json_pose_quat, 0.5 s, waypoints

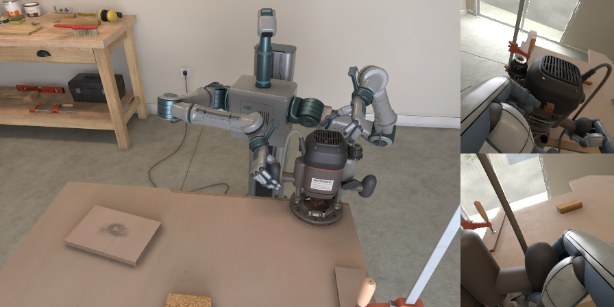R 495 204 853, 17 79 -59, 98 -21 0, 18, tips 15 24 121, 18 58 122, 4 56 124, -12 48 119, -28 51 106. L 364 318 994, 37 -72 -59, -81 -56 17, 66, tips 15 -7 122, 21 -86 123, 4 -88 123, -12 -89 120, -28 -90 104. Camera 1284 368 1564, -74 -31 -60, -38 93 -2
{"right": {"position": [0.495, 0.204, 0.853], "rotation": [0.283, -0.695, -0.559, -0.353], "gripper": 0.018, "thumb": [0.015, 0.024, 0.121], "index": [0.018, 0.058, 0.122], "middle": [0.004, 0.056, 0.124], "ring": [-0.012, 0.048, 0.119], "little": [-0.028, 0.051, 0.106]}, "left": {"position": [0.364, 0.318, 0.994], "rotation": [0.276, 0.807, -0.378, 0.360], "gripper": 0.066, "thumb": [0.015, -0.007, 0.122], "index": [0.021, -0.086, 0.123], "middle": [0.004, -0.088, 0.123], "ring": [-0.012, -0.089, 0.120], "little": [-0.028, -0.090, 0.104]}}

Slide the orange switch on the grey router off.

{"right": {"position": [0.497, 0.202, 0.853], "rotation": [0.285, -0.695, -0.559, -0.351], "gripper": 0.003, "thumb": [0.019, 0.060, 0.106], "index": [0.020, 0.036, 0.113], "middle": [0.004, 0.041, 0.117], "ring": [-0.012, 0.044, 0.117], "little": [-0.028, 0.051, 0.107]}, "left": {"position": [0.366, 0.308, 0.993], "gripper": 0.070, "thumb": [0.015, -0.006, 0.122], "index": [0.022, -0.093, 0.122]}}
